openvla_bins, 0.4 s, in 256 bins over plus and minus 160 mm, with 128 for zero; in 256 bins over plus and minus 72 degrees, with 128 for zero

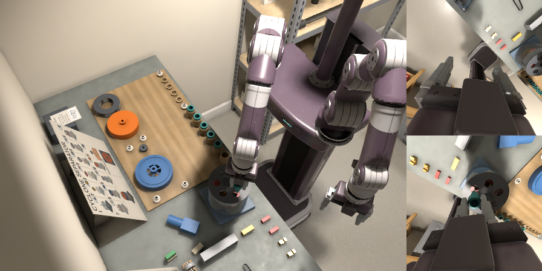R 118 161 1208, -1 56 83, -97 -21 13, 31. L 402 224 1057, -1 57 82, -90 -36 24, 94. Base. Camera 1313, 1 -57 -82

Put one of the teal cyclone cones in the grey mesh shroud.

127 131 132 127 128 128 1 128 128 128 128 128 128 255 128 128 128
